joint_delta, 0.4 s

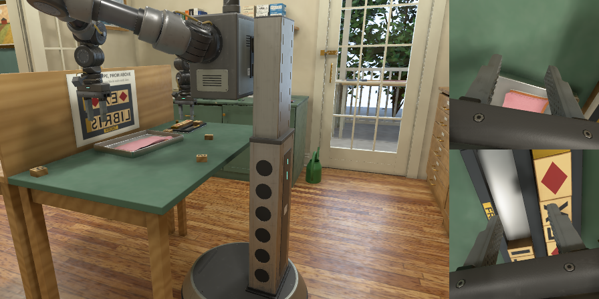R joints 96 46 -117 111 -68 -4 58, 466 -333 67, 0 0 -100, 100 8 0, 52. L joints 119 46 -125 126 -68 8 76, 431 320 182, 0 0 -100, 100 1 0, 51. Torso joints 743. Base. Camera -444 1141 384, 40 -87 -28, -91 -42 -1

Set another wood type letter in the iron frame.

R478373535471487504583503 L501501500500499501500500 T499 B500500500
